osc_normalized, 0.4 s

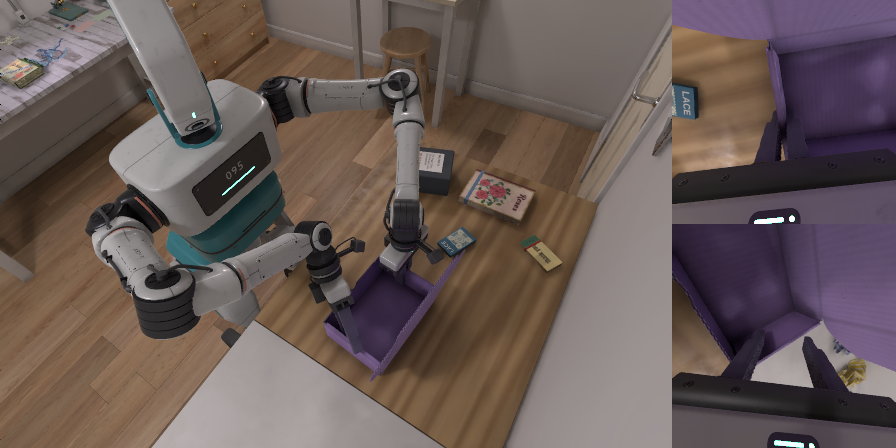R 502 -78 859, 49 -25 -83, 74 -39 55, 62. L 495 139 808, 0 1 -100, -2 -100 -1, 8. Base. Camera 739 -297 1728, -43 41 -81, 78 62 -10

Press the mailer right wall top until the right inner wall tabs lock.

[-0.008, 0.022, -0.020, -0.004, -0.013, 0.386, 0.03, 0.000, 0.000, 0.000, 0.000, 0.000, 0.000, 1.00, 0.000, 0.000, 0.000]
